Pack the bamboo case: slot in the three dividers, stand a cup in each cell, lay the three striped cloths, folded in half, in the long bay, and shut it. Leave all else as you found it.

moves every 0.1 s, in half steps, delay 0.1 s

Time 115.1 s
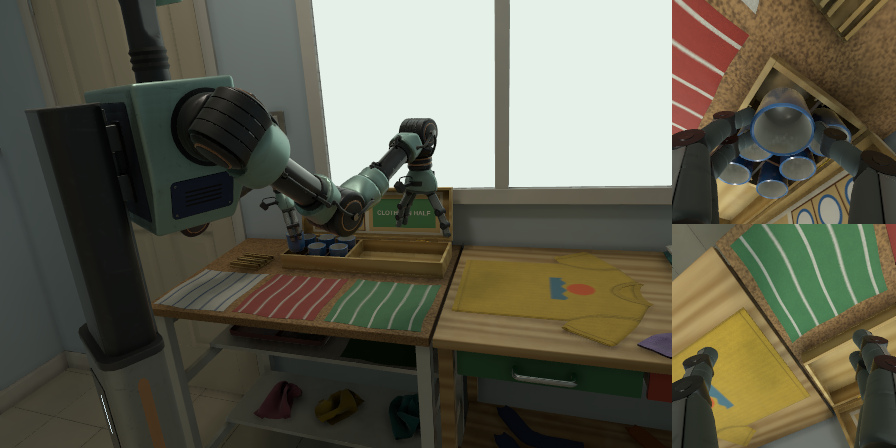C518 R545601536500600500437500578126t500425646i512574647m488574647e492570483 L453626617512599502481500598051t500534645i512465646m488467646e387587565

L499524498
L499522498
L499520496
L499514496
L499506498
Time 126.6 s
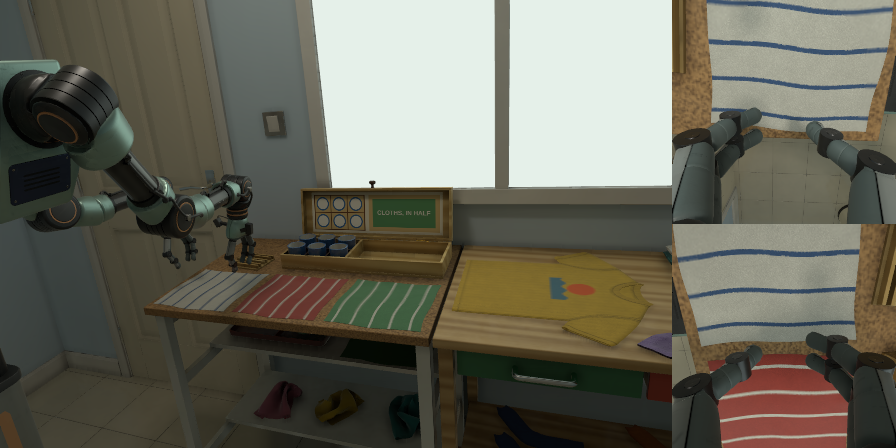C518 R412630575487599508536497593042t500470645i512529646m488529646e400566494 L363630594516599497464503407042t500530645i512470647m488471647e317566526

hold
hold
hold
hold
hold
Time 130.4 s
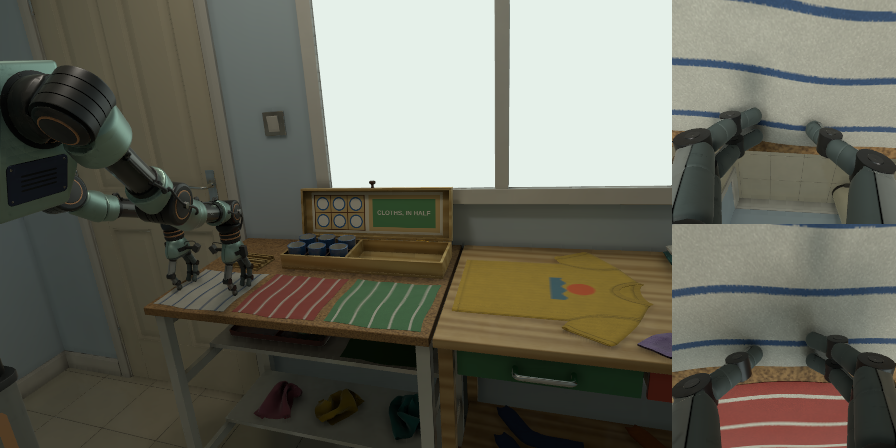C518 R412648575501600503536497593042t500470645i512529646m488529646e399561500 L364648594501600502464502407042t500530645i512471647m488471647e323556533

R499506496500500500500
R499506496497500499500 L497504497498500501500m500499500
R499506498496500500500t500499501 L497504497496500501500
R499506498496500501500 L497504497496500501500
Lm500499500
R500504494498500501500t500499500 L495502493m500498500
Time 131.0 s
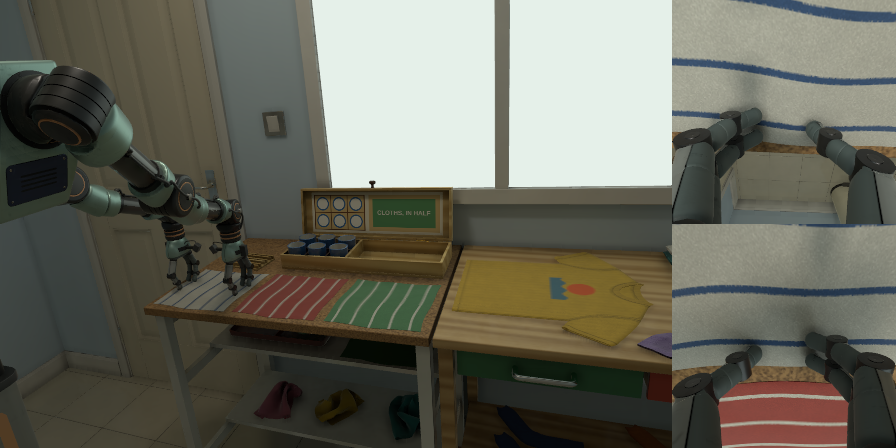C518 R412648575500600500536500593042t500470646i512528646m488528646e401557503 L364648594500600500464500407042t500530646i512472646m488472646e324550538

Rm500501501 L495502493
hold
Ri500502501
Lm500497501
Rm500502501
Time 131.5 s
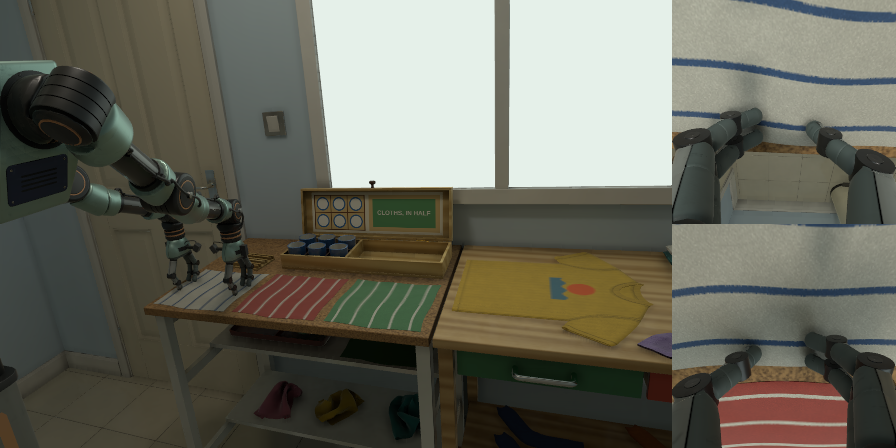C518 R412648575501600500536500593042t500469646i512528646m488528646e401557504 L364648594500600500464500407042t500530646i512471646m488471646e324551537

Rt500501500i500503501
hold
Rt500506500i500496501m500496501 Lt500494500i500504501m500503501
R500506494 Lm500504501
Ri500495500 Li500505500
Rt500506500i500495500m500495500 Lt500494500i500506500m500505500
R498504488t500506500i500495500m500495500 Lt500494500i500506500m500505500
Rt500506500i500495500m500495500 L494504489t500494500m500505500
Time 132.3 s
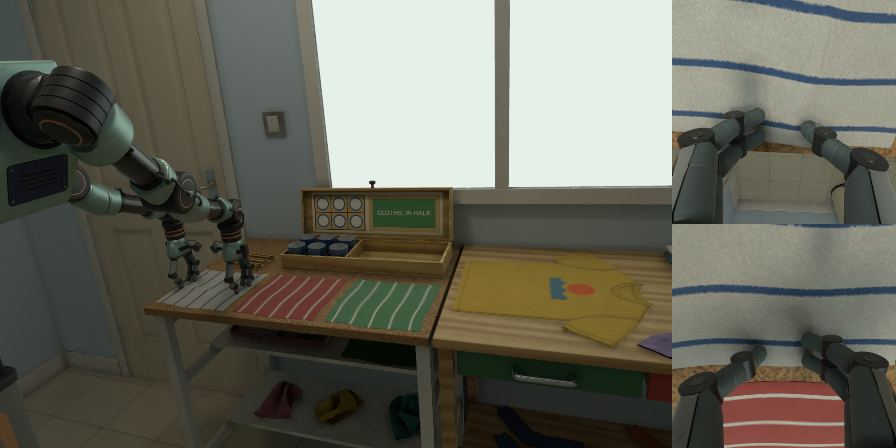C518 R413648576501600500536500593032t500476646i512524647m488524647e401556504 L365648595501600501464501407032t500524646i512474647m488475647e324551537

Rt500506500i500494500 Lt500494500i500506500m500505500
Rt500506500i500494500m500499500 Lt500493499i500507499m500506499
R496506489t500506500i500494500 Lt500493499i500502499
Rt500506499i500493499 L493502488t500493499m500506500
Rt500507499i500498499 Lt500498499m500505500
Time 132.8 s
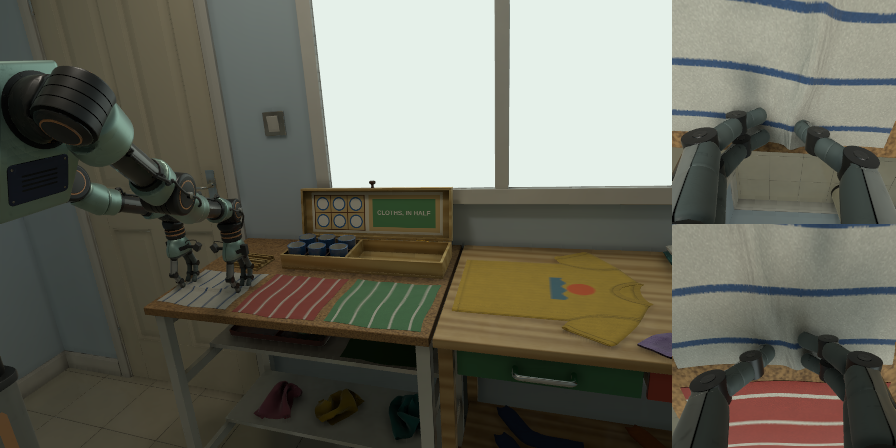C518 R413648576501600500536499593022t500484646i512521648m488524647e401556504 L365648595501600501464501407023t500517646i512474647m488480646e324552537

Rt500506499 Li500502499m500504500
Rt500506500 L495504491i500502500m500505500
Rt500503500 Li500501500m500505500
R498504488t500509496i500491498m500491498 Lm500505500
Rt500518490i500484495m500482495 L494502489m500501500
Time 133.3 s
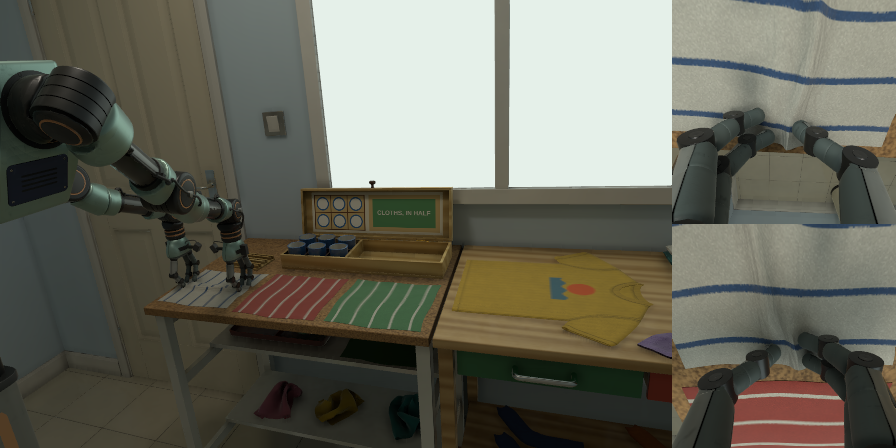C518 R412648575501600500536500593018t500489646i512521647m488526647e401556504 L365648595501600501464501407021t500517645i512474647m488484647e324551537

Rt500524485i500479492m500477492 Lt500491497i500508498m500508497
Rt500519489i500483493m500482494 L494504489t500481492i500516496m500515494
Lt500475488i500521493m500521491
R497504492 Li500519494
Lt500485492i500513496m500515494
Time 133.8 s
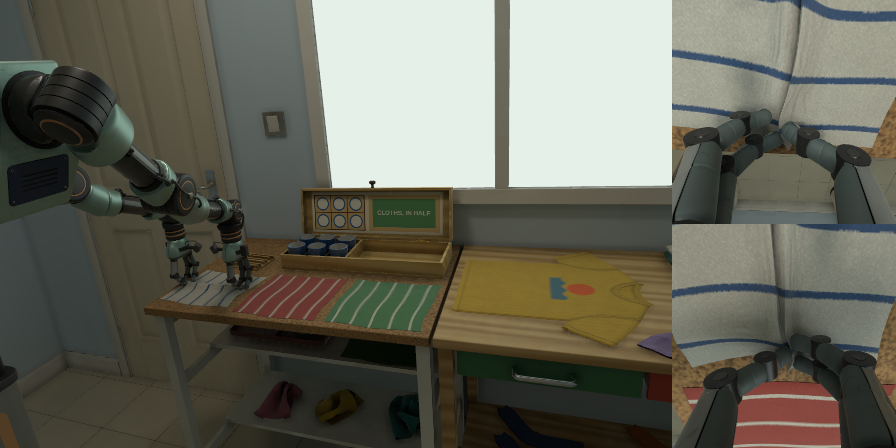C518 R412648575500600499536500593000t500498641i512513645m488516644e401556504 L364649594500600500464500407000t500505641i512487643m488492644e324552537

Lt500485492
Ri500485494m500486495 L494500496m500516494
Lt500484491i500510496m500517493
L493502494
hold
R499506492
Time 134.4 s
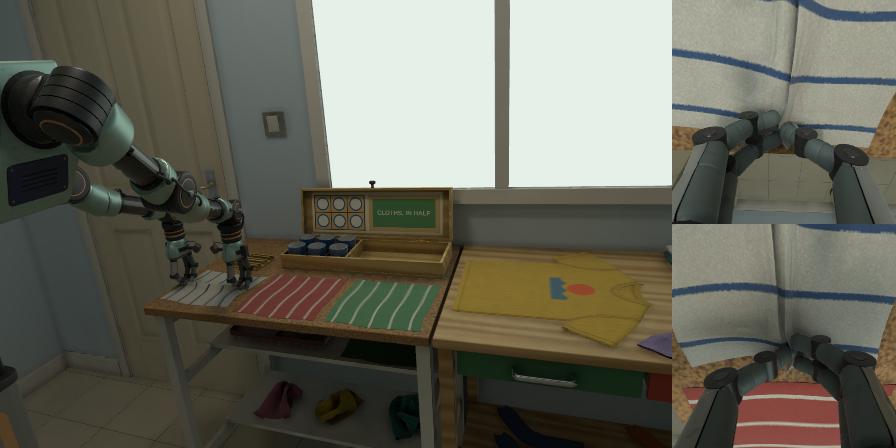C518 R412648575500600499536500593000t500498641i512513645m488515645e401556504 L364648594500600500464500407000t500505642i512488644m488492645e324552536

hold
R497504492
hold
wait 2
R497498492501500502500 L497498497
R499490492501500504500 L496490495499498498500
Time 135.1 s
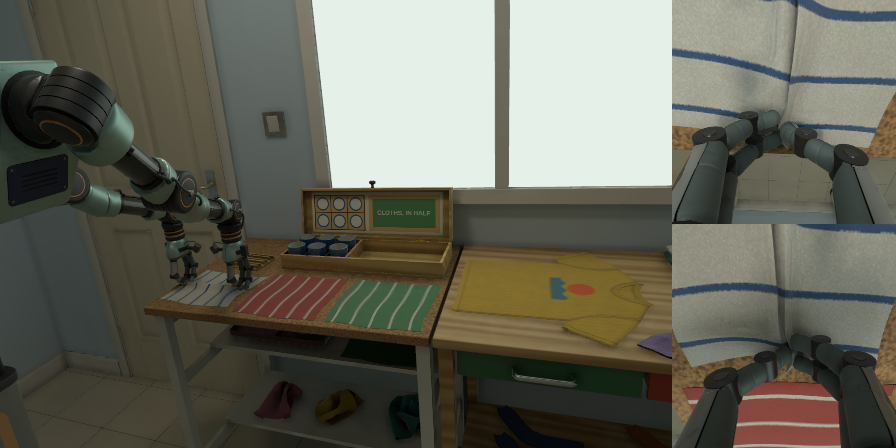C518 R412648575500600499536500593000t500498641i512513645m488515645e401557503 L364648594500600500464500407000t500505642i512488644m488492645e324552537

R500478494504500505500 L494476496498498494500
R498466494507498506500t500516491i500485494m500486495 L493466492499500492500t500483491i500510496
R497458492507498506500 L493458494501500491500m500517492
R498458494505500507500m500485494 L495458493499500492500i500511496
R499460498503500508500i500484494 L495458498497500492500m500518492
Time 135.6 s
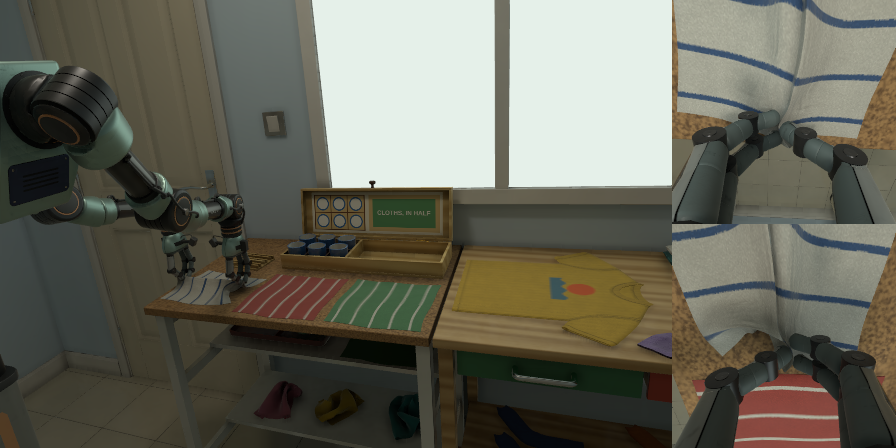C518 R412641574495600504535498594000t500499642i512513645m488516645e398565495 L363641593506600499465502406000t500504642i512488644m488491645e319564527

R500460500503500508500t500516490 L496462500497500492500t500483490i500512495
R498460501505500507500 L496462500499500492500
R496460500505500507500i500484493m500484494 L495460498499500492500m500519491
R497460499505500507500 L495458498498500494500
R497460499504500505500t500517490 L496460500498500494500
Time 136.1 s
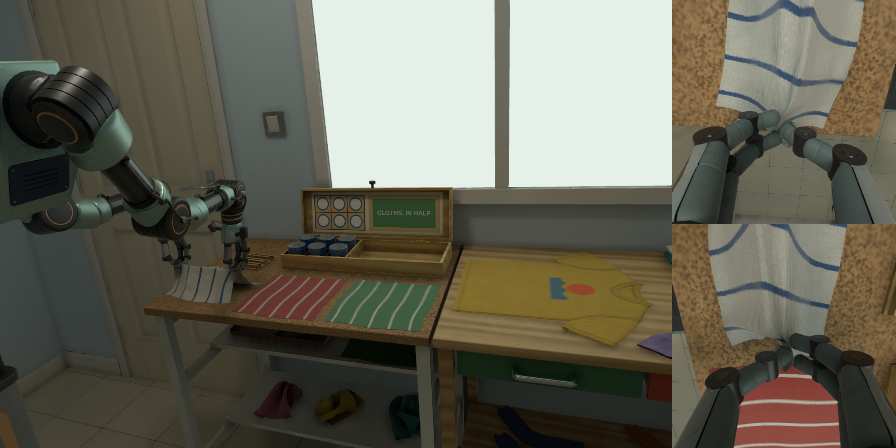C518 R411631575488599508535497594000t500499642i512513645m488515645e399567493 L363631593514599498465503406000t500504642i512488644m488492646e317567524

R498460501502500506500 L496460501500500494500
R498460501502498506500 L496462501500500494500
R499460503502498506500 L497460503498500494500
R498460501504500505500i500483493 L497460503498500494500
R499460503 L496460501
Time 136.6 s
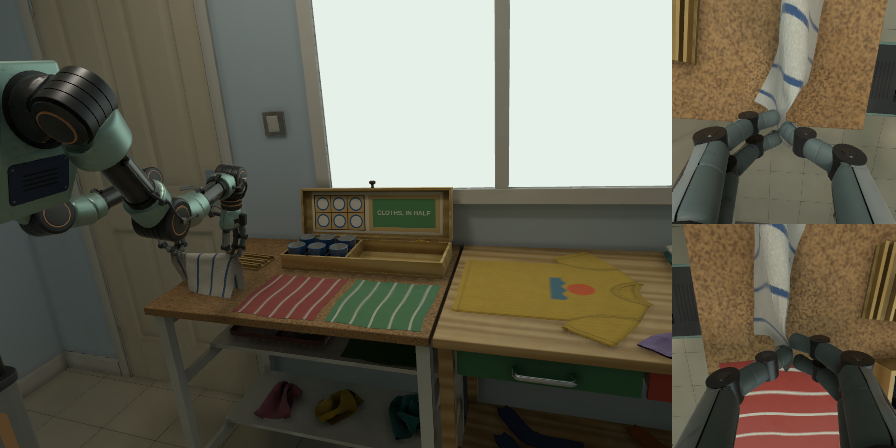C518 R411620576483598510535497594000t500499642i512513645m488516645e399567493 L362620594519598496465503406000t500504642i512488644m488492646e316567525

R498462501501500504500 L498460501499500496500
R498462501502500506500 L501462502500500494500
R501464502504500505500 L499464503500500494500
R501472502 L497472499
R500480500501500502500 L498480501499500498500
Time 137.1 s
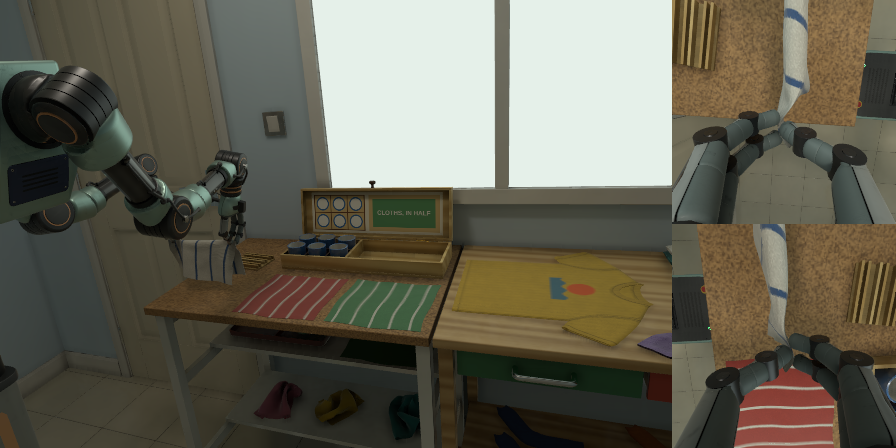C518 R411610577479597513535495594000t500499642i512513645m488515645e400567494 L362610595523597496465504406000t500504642i512488644m488492646e315567526

L497490499
R499496496 L497496499
hold
hold
R499498498
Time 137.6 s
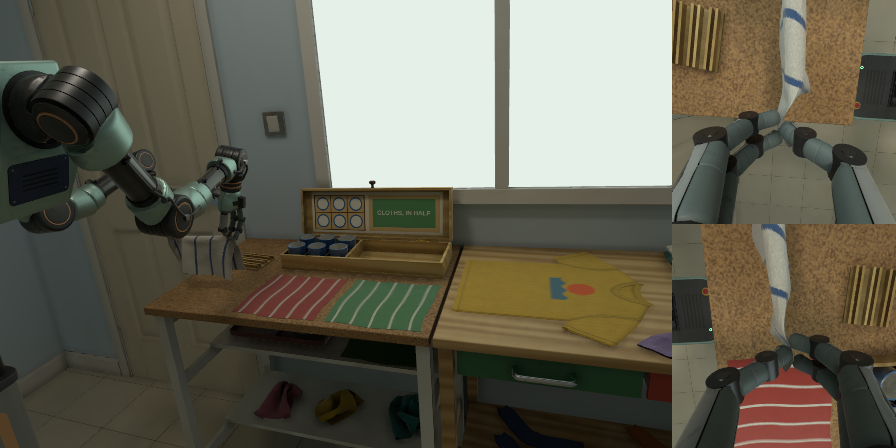C518 R411609577479597513535495594000t500499642i512513645m488515645e400566494 L362609595524597496465504406000t500504642i512488644m488492646e315566526

hold
hold
L500500500
hold
hold
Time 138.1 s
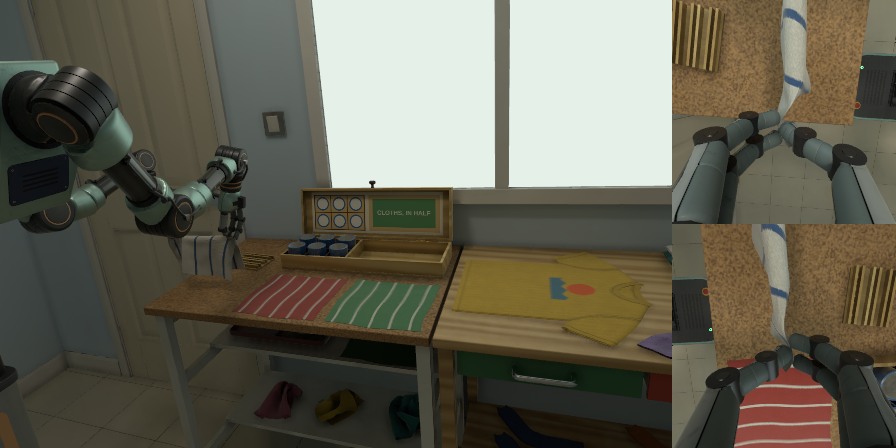C518 R411609577479597513535495594000t500499642i512513645m488515645e400566494 L362609596524597496465504406000t500504642i512488644m488492646e315566527

hold
hold
hold
hold
hold
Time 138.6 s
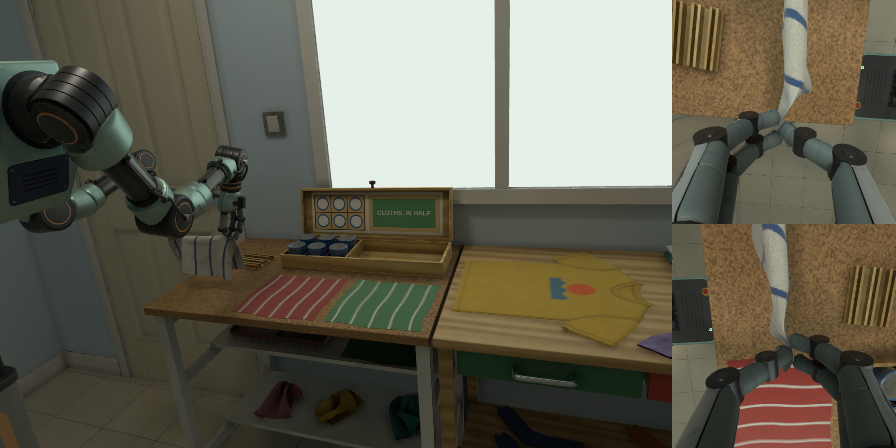C518 R411609577479597513535495594000t500499642i512513645m488515645e400566494 L362609596524597496465504406000t500504642i512488644m488492646e315566527

hold
hold
B500499500
B502495500
B504488500
B506480500
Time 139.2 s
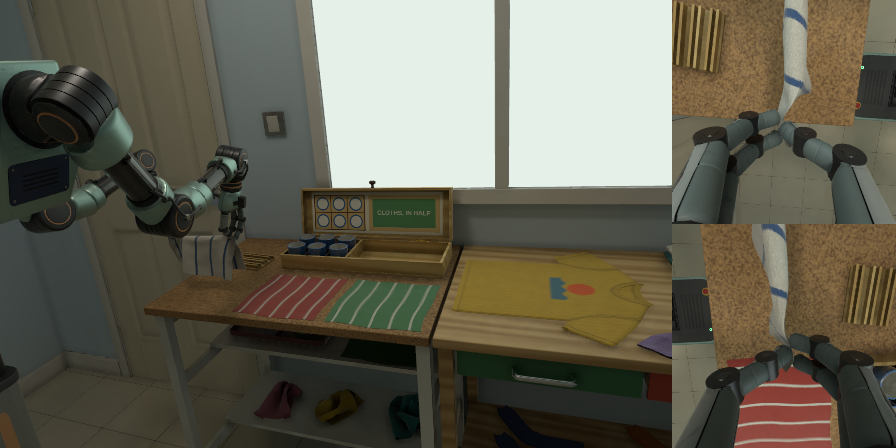C518 R412608577479597513535495594000t500499642i512513645m488515645e403566494 L363609596524597496465504406000t500504642i512488644m488492646e317566527

L508498497 B508473499
B511466499
B513460499
B514454499
B516448499
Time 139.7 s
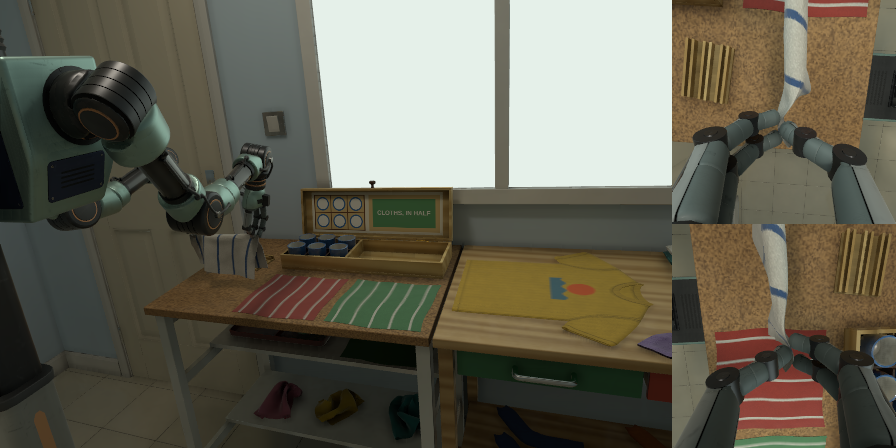C518 R434609575479597513535495593000t500499642i512513645m488515645e423566492 L385609594524597495465504406000t500504642i512488644m488492646e338566525

B517444499
B518441499
B520436499
B521435499
B521434499
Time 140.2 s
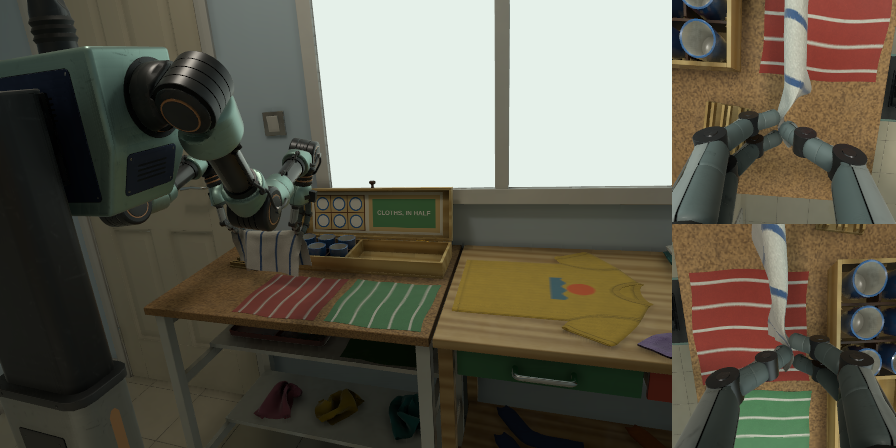C518 R469609573479597513536495593000t500499642i512513645m488515645e458566490 L420609592524597495465504407000t500504642i512488644m488492646e373566523

B520433499
B521432499
B521433498
B520435498
B519437499
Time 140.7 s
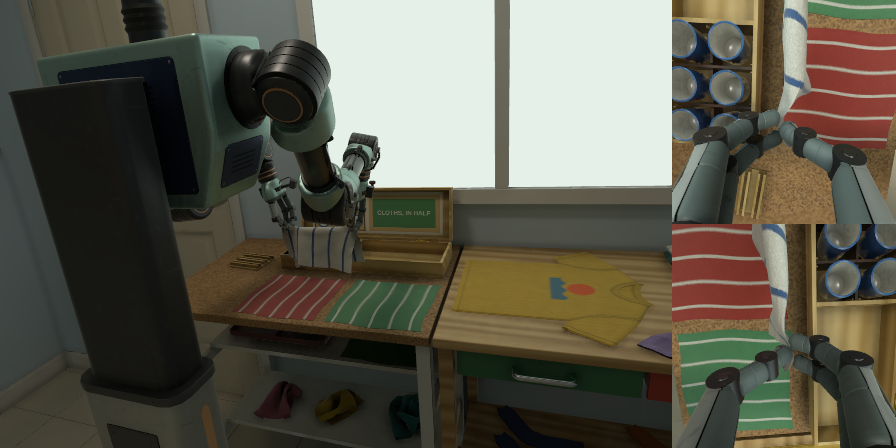C518 R508609569479597513536495593000t500499642i512513645m488515645e496566487 L459609589524597495464504407000t500504642i512488644m488492646e411566520

B518440499
B517445499
B515452499
B514456499
B512461499
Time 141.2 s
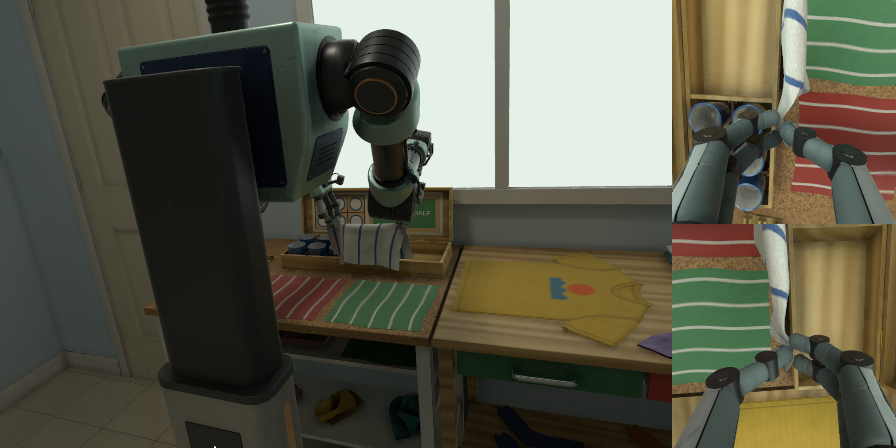C518 R539609567479597513537495593000t500499642i512513645m488515645e527566484 L491609586524597495464504407000t500504642i512488644m488492646e442566518

B510469500
B508476500
B505483500
B503490499
hold
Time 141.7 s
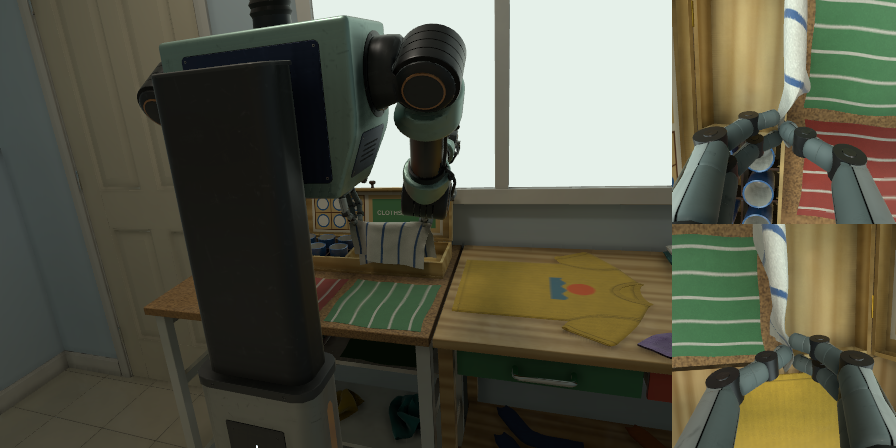C518 R552609566479597513537496593000t500499642i512513645m488515645e540566483 L504609585524597495464504407000t500504642i512488644m488492646e455566517

hold
hold
hold
hold
hold
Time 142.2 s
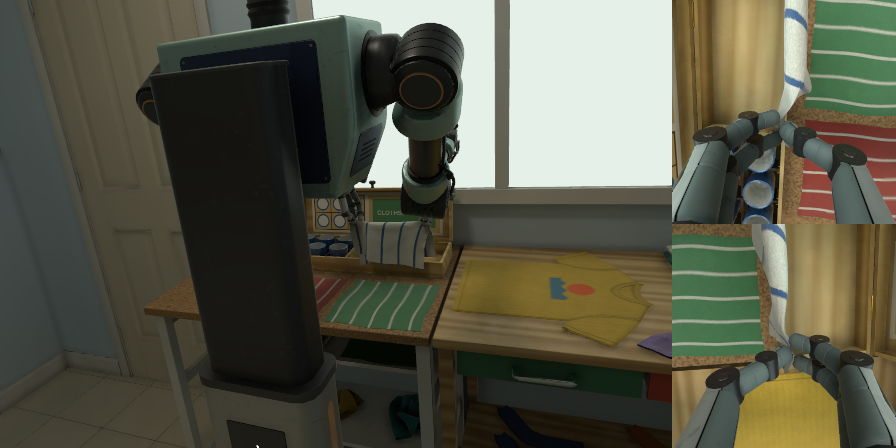C518 R551609566479597513537495593000t500499642i512513645m488515645e540566483 L503609585524597495464504407000t500504642i512488644m488492646e455566517

hold
hold
hold
hold
hold
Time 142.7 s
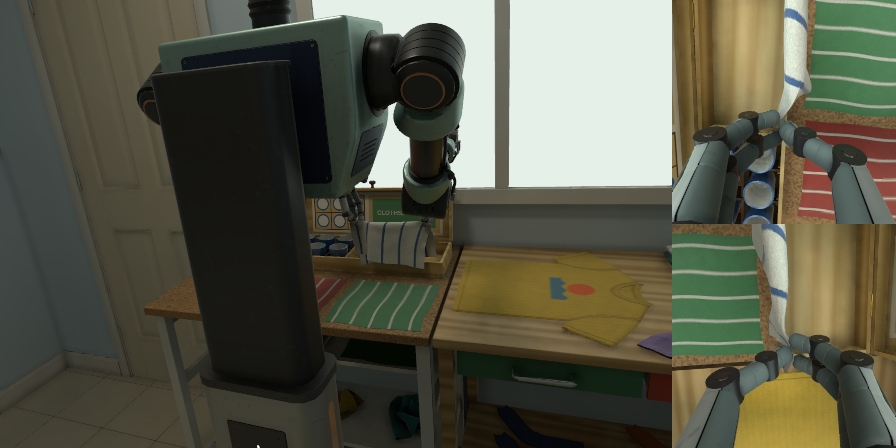C518 R551609566479597513537495593000t500499642i512513645m488515645e540566483 L503609585524597495464504407000t500504642i512488644m488492646e455566517

R501496504501500497500 L501496502503500501500
R503494509504500494500 L503494509506500500500
R504490518506500493500 L506490517511500500500
R505490524509500490500 L506488521513500501500
R506488528510500488500 L506486523516498503500
R509488529510502486500 L507488525516498503500
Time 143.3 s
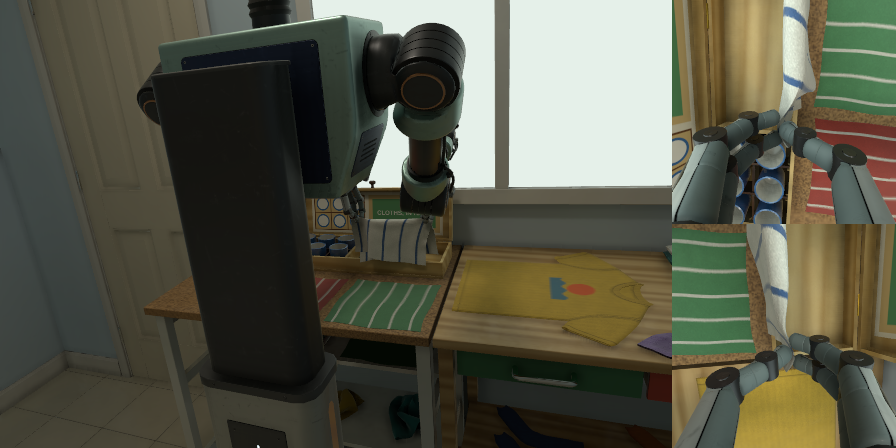C518 R553607571485597518536488592000t500499642i512513645m488515645e538565485 L504607590523597503464512408000t500504642i512488644m488492646e457565517

R509490529510502488500 L510490526516500503500
R509494529510502488500 L511494530516500503500
R510498528510502488500 L511498530515498501500
R511502530510502488500 L510502528515498501500
R511504530510502488500 L512502527515498501500
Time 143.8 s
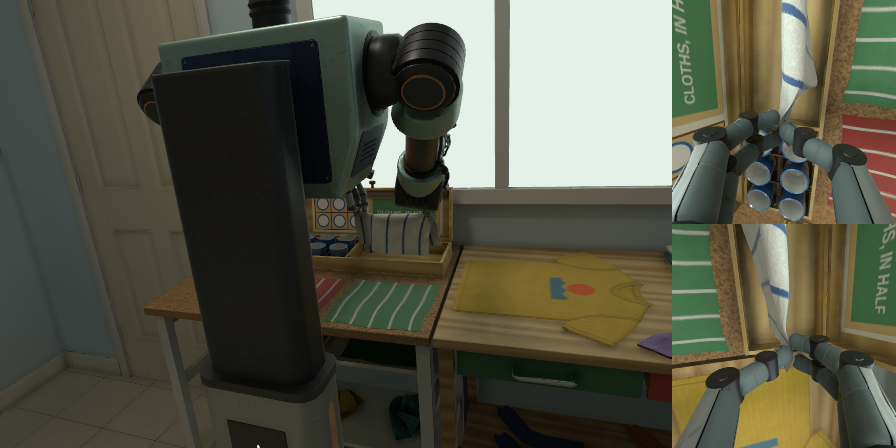C518 R556606580497596527536476590000t500499642i512513645m488515645e536562488 L507606599521596517465524410000t500504642i512488644m488492646e459563518

R511502530510502488500 L513504529517498500500
R512504527511502490500 L513504529515498501500
R510504528511502490500 L512506527516498503500
R510508528509502490500 L512506527513498501500
R510510528508502493500 L510510528511498500500
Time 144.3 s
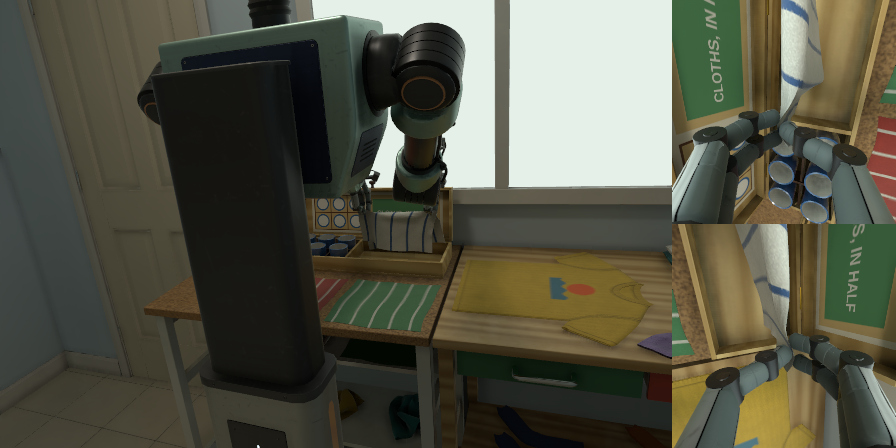C518 R559608589507593536534464587000t500499642i512513645m488515645e536559490 L511608607519593531466536413000t500504642i512488644m488492646e461560520

R512512526506502493500 L508512527510498498500
R512514526506500493500 L507514525508498499500
R511516524505500496500 L509514524508498499500
R510518520505502496500 L508518523506500500500
R507520514 L506522515504500500500
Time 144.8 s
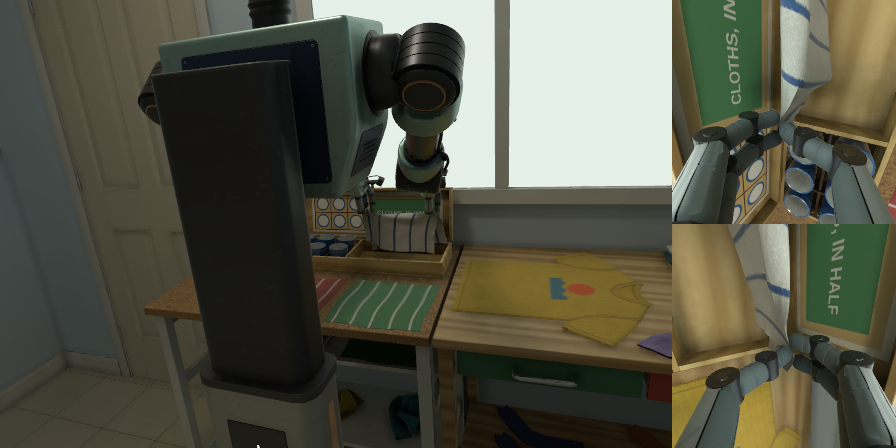C518 R563613597512591540533458584000t500499642i512513645m488515645e539554495 L514613616519590539467543416000t500504642i512488644m488492646e462555525

R505522509503500497500 L503522509
R503516503 L501518504503498501500
R500512500 L499510503
L499504496
hold
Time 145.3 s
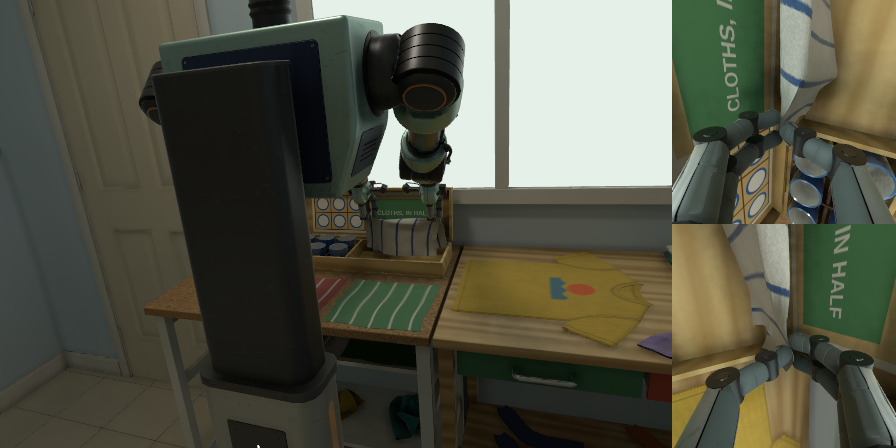C518 R564618599514590542533456584000t500499642i512513645m488515645e541550497 L515618618517590541468544416000t500504642i512488644m488492646e463552528

L499498496
hold
hold
hold
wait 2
L496494495
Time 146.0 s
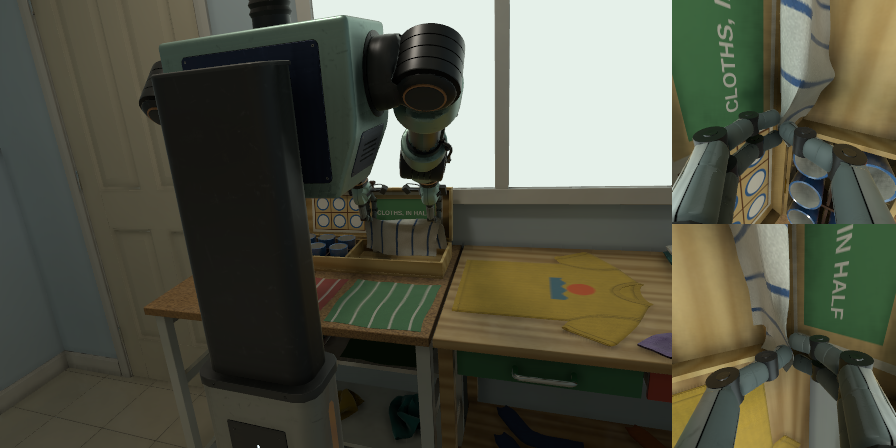C518 R564618599514590542533456584000t500499642i512513645m488515645e541550497 L515618618518590541468544416000t500504642i512488644m488492646e463552528

hold
hold
hold
hold
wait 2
R499500492 L498500494
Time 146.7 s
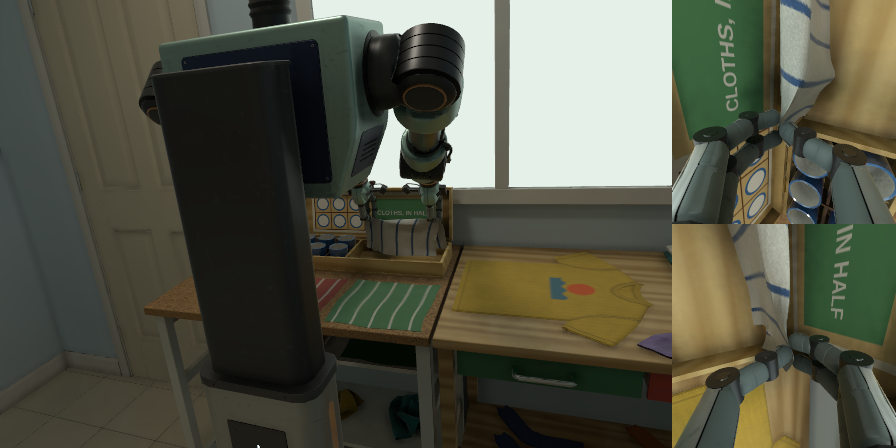C518 R564618599514590542533456584000t500499642i512513645m488515645e541550497 L515618618518590541468544416000t500504642i512488644m488492646e463552527

R498506490498500501500 L497506492498500501500
R495510487 L496510489
R494512485496500501500 L493512486498500501500
R492514479494500502500 L490514480496502501500
R494512479496500501500 L490512478494502502500
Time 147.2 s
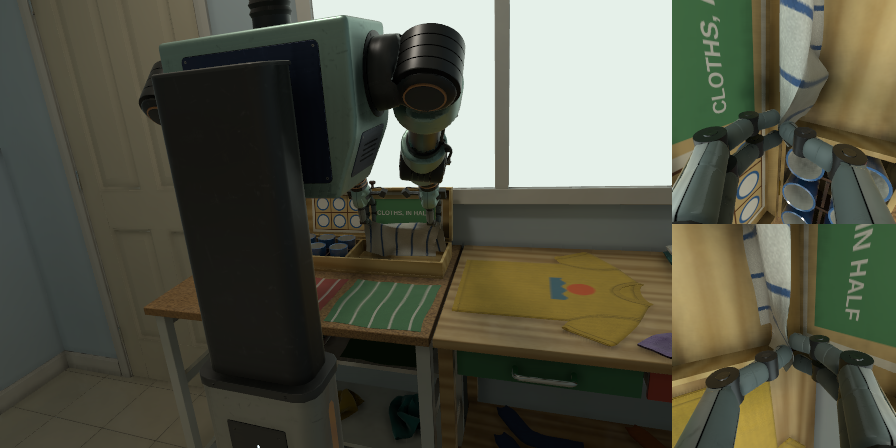C518 R563621597513591539533459585000t500499642i512513645m488515645e541551496 L514621616517591538467542416000t500504642i512488644m488492646e462554526

R491512476496500501500 L490510478494500502500
R491510476494500502500 L489510476494500502500
R491510476495500504500 L491510476494500502500
R491510476495500504500 L492512477494500500500
R493512475494500502500 L490512478494500500500
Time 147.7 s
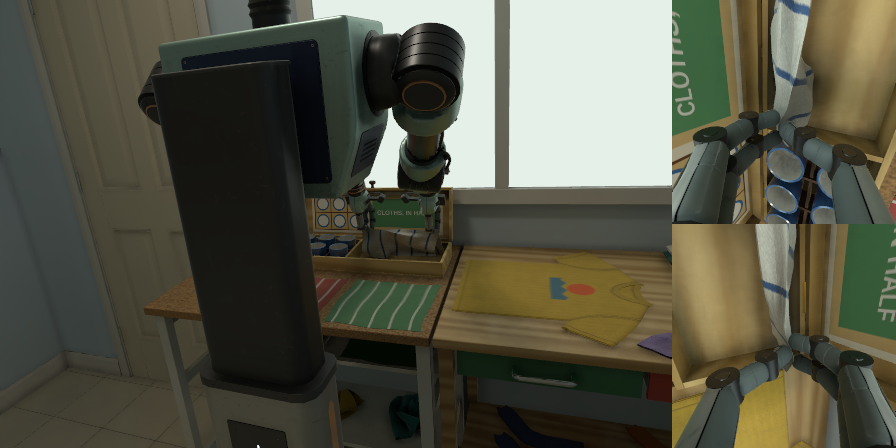C518 R560625591511593535534464587000t500499642i512513645m488515645e539556493 L512625610516593533466536413000t500504642i512488644m488492646e461558523

R492510479494500502500 L490512478494500502500
R492514477494500502500 L490512478494500502500
R492514477494500502500 L492512479494500502500
R492512479494500502500 L492514479494500502500
R492512479495500504500 L492514477494500502500
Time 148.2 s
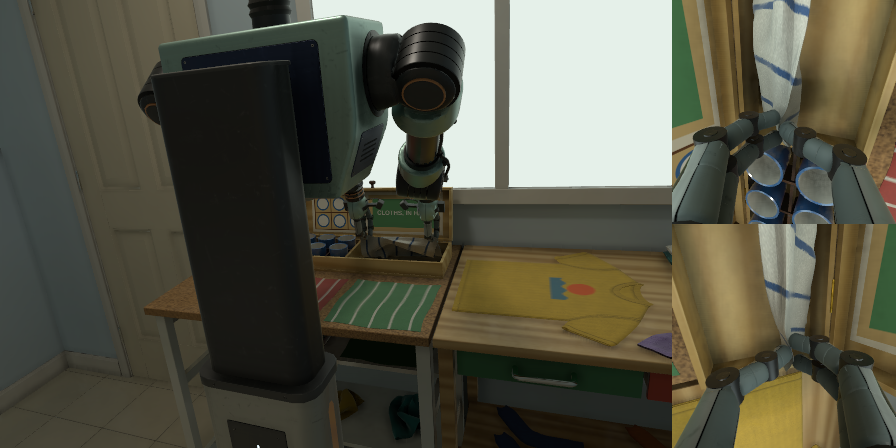C518 R558630586509595530535469588000t500499642i512513645m488515645e538559491 L510629605514595528465531411000t500504642i512488644m488492646e460560521

R492514477495500504500 L490514480494500502500
R494514477494500502500 L492514479494500502500
R492514479494500502500 L490514480494500502500
R492514479494500502500 L490514480494500502500
R492516479494500502500 L490514480494500502500
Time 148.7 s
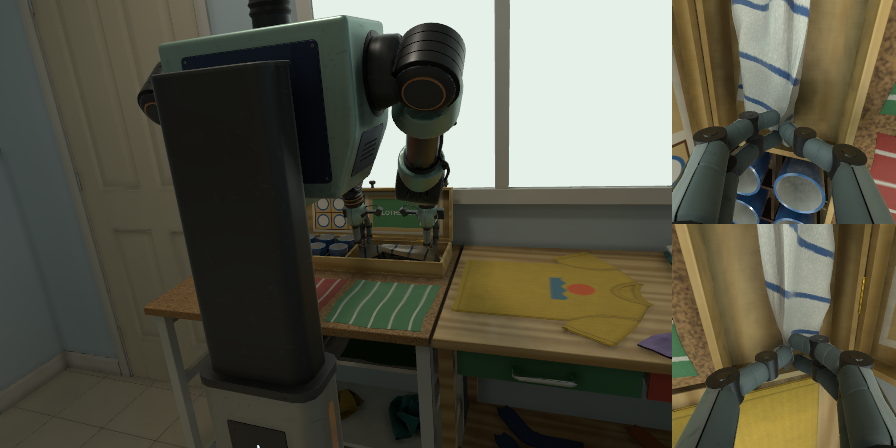C518 R556634581506597525536475590000t500499642i512513645m488515645e537561489 L508634600512597523465526410000t500504642i512488644m488492646e460562519

R493516481494500502500 L492516479494500502500
R493516481494500502500 L493516481494500502500
R493514481494500502500 L491514482494500502500
R493514481494500502500 L491514482494500502500
R494512483494500502500 L492514484494500502500
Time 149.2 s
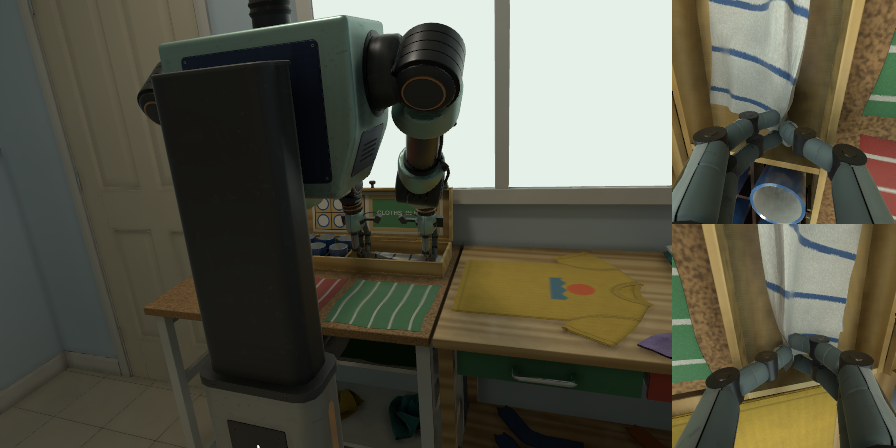C518 R555639576504598520536480591000t500499642i512512645m488515645e537561488 L506639595511598517464520409000t500504642i512488644m488492646e459563518

R494510485 L495510487
R498504488498500501500 L497504491498500501500
hold
R499498496
hold
R499498496
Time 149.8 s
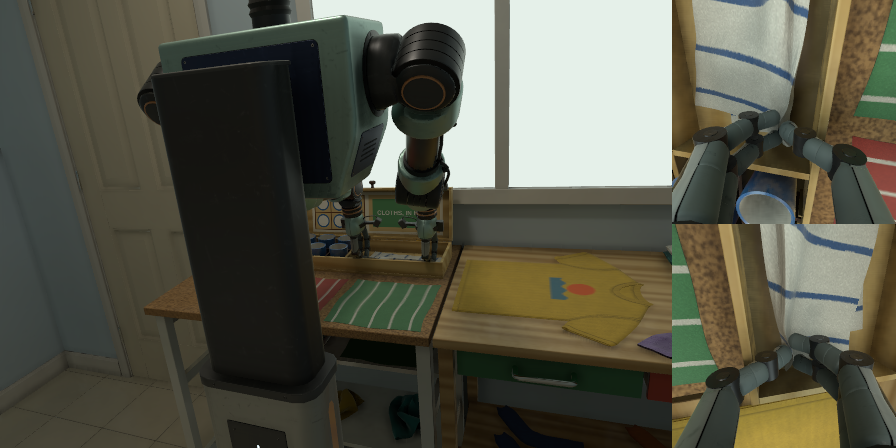C518 R554641574503598517536483592000t500499642i512512645m488515645e537562488 L505641594510598515464518408000t500504642i512488644m488491646e459563519

hold
R500498500t500510494i500488495m500488496 L499500498t500490494i500508497m500513494
R502496506t500495500i500497499m500495499 L501498504t500503500i500501500m500501498
R505494509t500485503i500503501m500501501 L503496508t500512503i500496502m500493501
R505494509t500483503i500504501m500502501 L502496510t500514504i500495503m500491501
R502494506t500485503i500505501 L502494506t500513504i500495503m500491502
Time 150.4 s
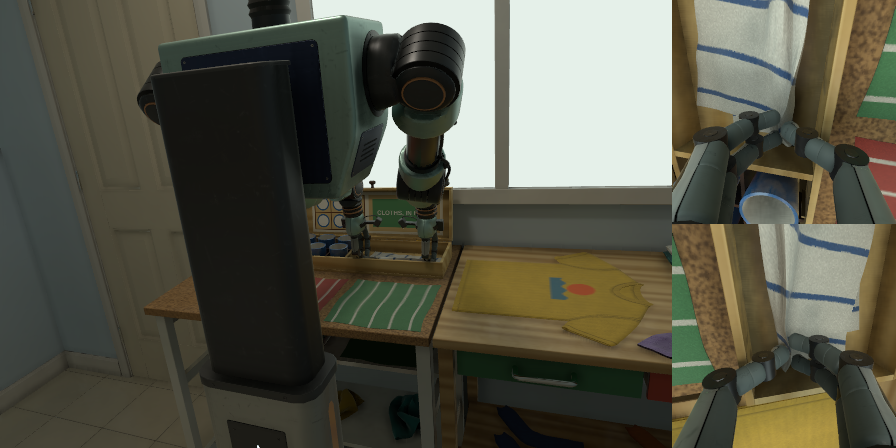C518 R555641576503598517536483592005t500491643i512513646m488514645e539558491 L506641595510598515464517408004t500510643i512487645m488490645e460560521

R500494500 L501494502t500510502i500497501m500495501
R499494496t500494501 Lt500507501i500499500m500499500
Rt500496501
hold
hold
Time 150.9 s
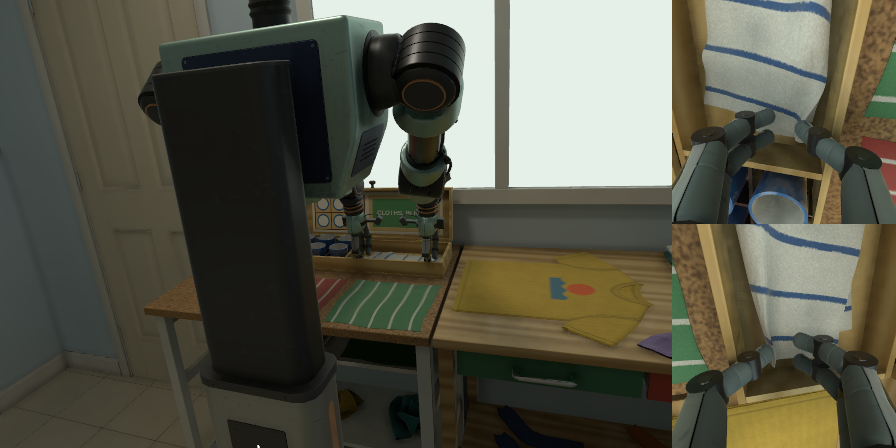C518 R555640577503598517536483592018t500481645i512517646m488516646e539558492 L506640596510598515464517408019t500520646i512484647m488484646e460559522

R499490496t500498501 L496490495
R499482496504500500500 L496482495501500497500t500502501
R501472497506498500500t500500501 L497472499505500496500t500500501
R502466499508498499500t500502499 L498466501507502495500t500497500
R506464504510500498500t500503499 L498464507509502495500t500496499
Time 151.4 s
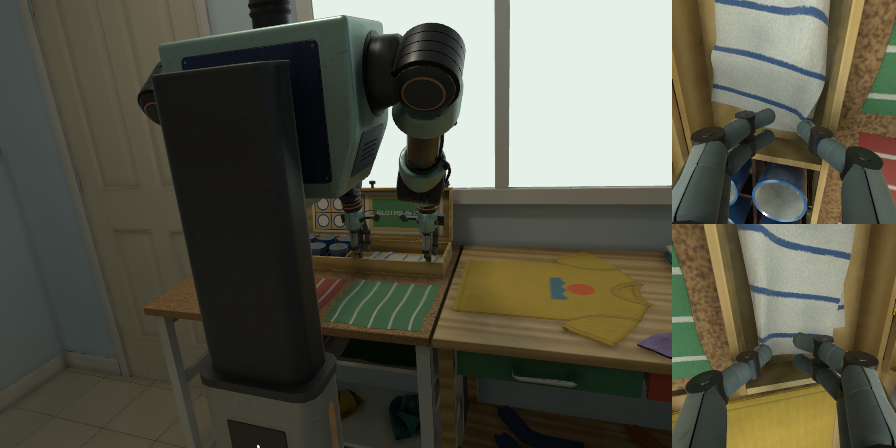C518 R556635577503598521535479591020t500480646i512517646m488516646e537562488 L506635597512598517464521409020t500521647i512484647m488484646e459563519

R509468507512500498500 L500468513511500494500
R511468513514500497500 L500470517512500493500
R511472513514500497500 L500470517512500493500
R510478509512500498500 L500476513511500494500
R507482506508500497500 L501484508509500495500
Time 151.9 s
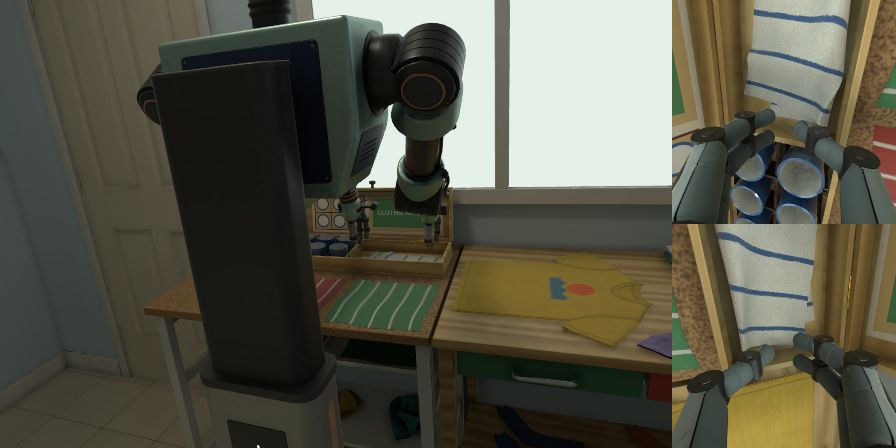C518 R558628581505594533535468588017t500482645i512517646m488516646e536565484 L506628601518595527466532412018t500518646i512484647m488484646e457566515

R503490503504500499500 L500490504
hold
R499498498
hold
hold
hold
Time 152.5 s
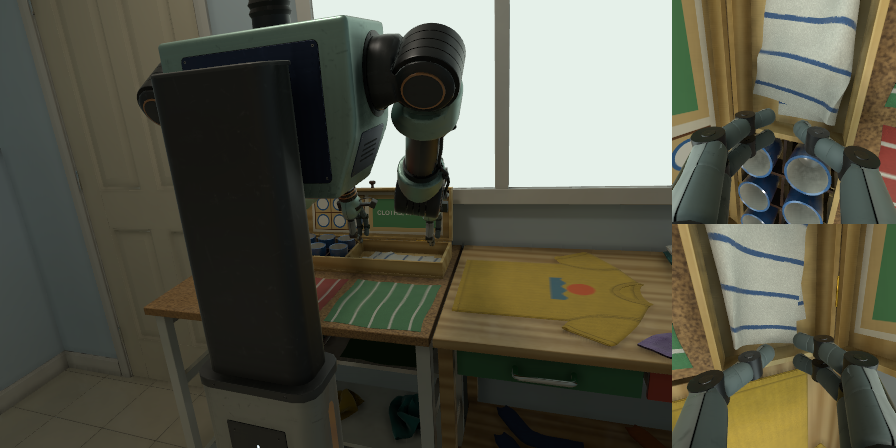C518 R559627582506594534535466588017t500482645i512517646m488516646e536565484 L507627602519594529466534412018t500518646i512484647m488484646e457567515

hold
R499498498
hold
R499498498
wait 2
R500498500501498497500t500505500i500495500m500496500 L500498500503502501500t500495500i500505500m500505500
R501498504503498497500 L501498502504502500500
R505498507506498493500m500496500 L500498506506502500500t500495500i500505500
R505498509506496493500t500505500i500495500m500496500 L501498508509502501500t500495500i500506500m500505500
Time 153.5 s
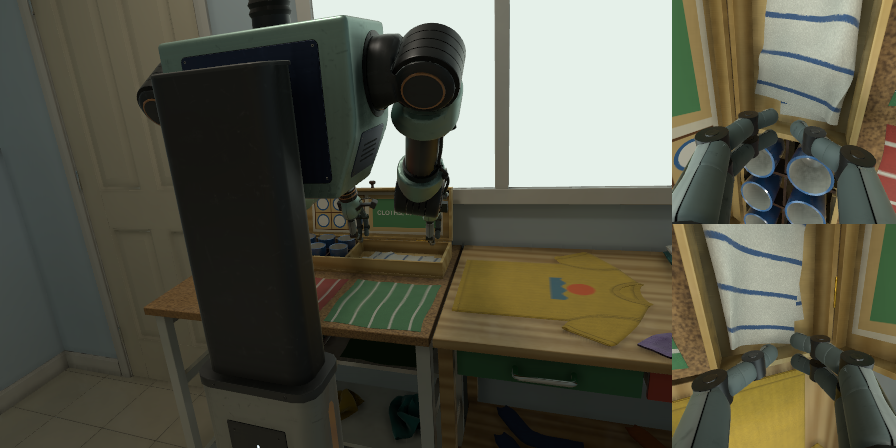C518 R560627583508593536533463587009t500486645i512513646m488513646e536565484 L507627603519593532465537414009t500514646i512488647m488488647e457567515

R506500511508496493500t500505500i500495500m500496500 L501498508511504502500t500495500i500506500m500505500
R509498512507496491500i500495500m500496500 L501500508511504502500t500495500i500506500m500505500
R508500510507496491500t500505500i500495500m500495500 L501500508511504502500t500495500i500505500m500505500
R507498512507496491500t500504500i500495500m500495500 L501498508513504500500t500498499i500502499m500502499
R506500511507498491500m500495500 L502498510513504500500t500490495i500508496m500508496
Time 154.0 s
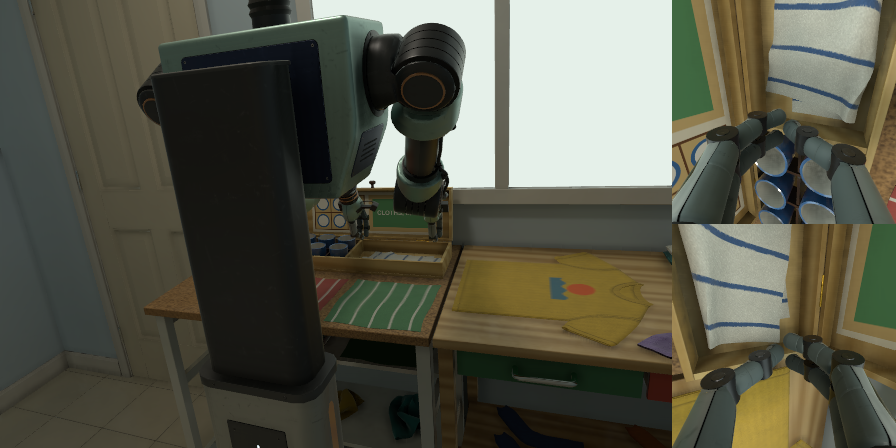C518 R562627587513590543526455586000t500493645i512506647m488507647e536565484 L507627606519589541461545420000t500507645i512495647m488494647e457568513

R506498511507498491500t500506497i500495498m500496498 L502498510511504502500t500482490i500515492m500514493
R508500510507496491500t500514493i500489495m500490495 L501500508511502502500t500477486i500519490m500518491
R508498510508496493500t500522487i500482491m500484491 L501500508511502500500t500484492i500513494m500512495
R507498506506498493500t500516492i500487494m500488495 L501500504506502500500t500492496i500507497m500506498
R503498503t500508496i500493497m500494498 L499498503504502500500t500499499i500501499m500501500
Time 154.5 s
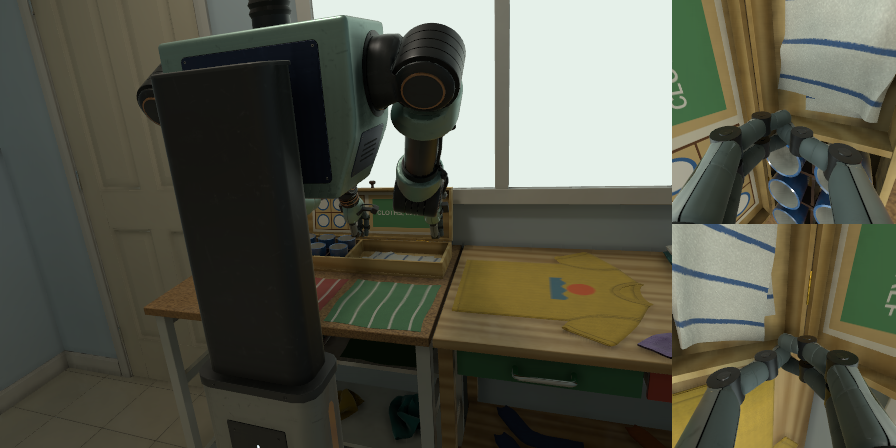C518 R564628590519585549520448583000t500498643i512502646m488503645e536565485 L508627609519585548459552425000t500502643i512498645m488497645e457568512

R501498502t500501499i500499499m500499500 Lt500503501i500499501m500498501
R500498500502500499500t500499500i500501500m500501500
Rm500501500 L499498498t500501500
hold
hold
hold
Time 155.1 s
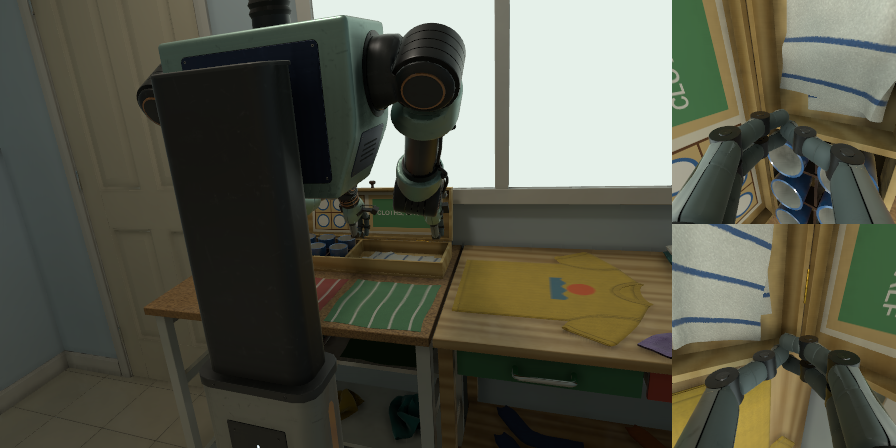C518 R564628591519585549520447583000t500496644i512504646m488505646e536565485 L508627610520585549458552426000t500505644i512497646m488496646e457568512

Rm500499500
L499500498
R499500496i500499500 Lt500499500
R499502496 L499500498
R499502498e504502505 L499502496m500501500e501504502
R499502498e504504505 L499502496e501508502
R499502498e503504503 L499504498e501506504
